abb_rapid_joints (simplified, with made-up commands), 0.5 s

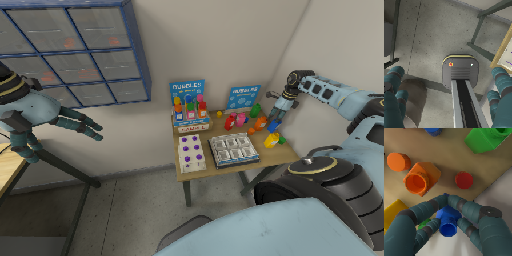R joints 28 91 -41 68 -84 79 -140, 360 -656 90, 0 0 -100, 44 -90 0, 0, tips 19 -7 130, 19 7 130, -19 21 131, -19 -18 131. L joints 119 44 -94 105 -65 100 -27, 422 153 316, 0 0 -100, 0 -100 0, 112, tips 19 66 131, 19 -66 131, -19 -66 131, -19 66 131. Torso joints 659. Base. Camera 122 -37 576, 58 -30 -76, -46 -89 0
T_ROB_R: MoveAbsJ [28.4,91.4,-40.8,67.9,-84.1,78.7,-139.8], v10, fine, tool0;
T_ROB_R: g_MoveTo 0.0;
T_ROB_R: Set_thumb [18.6,-6.5,130.3];
T_ROB_R: Set_index [18.6,6.6,130.3];
T_ROB_R: Set_middle [-18.6,21.2,131.0];
T_ROB_R: Set_ring [-18.6,-17.6,130.8];
T_ROB_L: MoveAbsJ [118.9,43.8,-93.5,104.9,-65.4,100.5,-27.3], v10, fine, tool0;
T_ROB_L: g_MoveTo 111.7;
T_ROB_L: Set_thumb [18.6,66.1,131.0];
T_ROB_L: Set_index [18.6,-66.1,131.1];
T_ROB_L: Set_middle [-18.6,-66.1,131.0];
T_ROB_L: Set_ring [-18.6,66.1,131.0];
Set_torso [659.0];
Set_base [0.0,0.0,0.0];

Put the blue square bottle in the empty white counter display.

T_ROB_R: MoveAbsJ [30.6,98.6,-38.8,75.8,-80.8,84.0,-135.9], v100, fine, tool0;
T_ROB_R: Set_thumb [18.6,-4.7,129.5];
T_ROB_R: Set_index [18.6,3.3,128.8];
T_ROB_R: Set_middle [-18.6,16.1,129.9];
T_ROB_R: Set_ring [-18.6,-12.6,129.5];
T_ROB_L: MoveAbsJ [118.9,44.0,-93.5,105.0,-65.5,100.5,-27.3], v10, fine, tool0;
Set_base [0.0,0.1,0.0];
